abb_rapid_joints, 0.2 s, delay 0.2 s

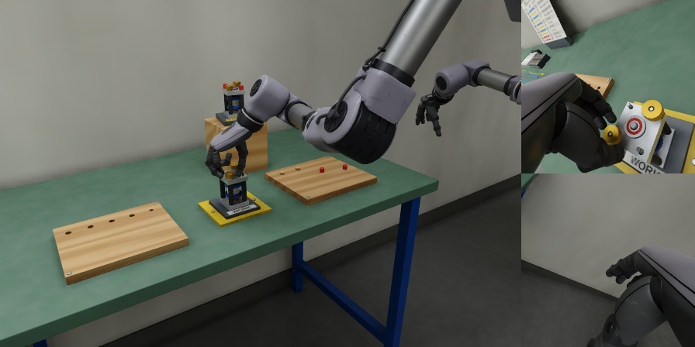R joints 20 0 75 163 55 -172, 612 -204 945, 5 -22 -97, 99 -12 7, 96, tips 15 -12 123, 26 105 124, 5 106 125, -16 106 122, -40 102 103. L joints -6 31 94 -4 -76 76, 403 544 970, 0 -2 -100, -37 -93 2, 29, tips 15 -25 125, 22 -69 125, 5 -69 125, -11 -40 65, -27 -38 59. Torso joints 644. Base. Camera -517 721 1365, 88 -25 -40, -28 -96 -3
T_ROB_R: MoveAbsJ [19.9,0.0,75.0,162.7,55.4,-172.2], vmax, fine, tool0;
T_ROB_R: g_MoveTo 96.0;
T_ROB_R: Set_thumb [15.0,-12.1,123.1];
T_ROB_R: Set_index [25.9,105.4,124.4];
T_ROB_R: Set_middle [5.0,106.3,125.3];
T_ROB_R: Set_ring [-16.1,106.2,121.7];
T_ROB_R: Set_little [-39.7,102.0,103.2];
T_ROB_L: MoveAbsJ [-6.3,31.2,94.3,-3.6,-76.0,75.8], vmax, fine, tool0;
T_ROB_L: g_MoveTo 28.8;
T_ROB_L: Set_thumb [15.0,-24.9,124.5];
T_ROB_L: Set_index [22.4,-68.6,125.3];
T_ROB_L: Set_middle [5.0,-68.8,125.2];
T_ROB_L: Set_ring [-11.4,-40.5,65.5];
T_ROB_L: Set_little [-27.0,-37.5,59.4];
Set_torso [644.2];
Set_base [0.0,0.0,0.0];

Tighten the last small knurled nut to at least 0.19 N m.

T_ROB_R: MoveAbsJ [19.7,0.0,75.2,162.8,55.5,-172.3], vmax, fine, tool0;
T_ROB_R: Set_ring [-16.1,106.2,121.8];
T_ROB_L: MoveAbsJ [9.2,23.1,79.7,-12.9,-99.3,102.5], vmax, fine, tool0;
T_ROB_L: g_MoveTo 28.9;
T_ROB_L: Set_thumb [14.6,-24.3,124.6];
T_ROB_L: Set_index [22.3,-68.5,125.4];
T_ROB_L: Set_middle [5.0,-68.6,125.1];
T_ROB_L: Set_ring [-11.4,-40.4,65.6];
T_ROB_L: Set_little [-27.3,-37.5,59.5];
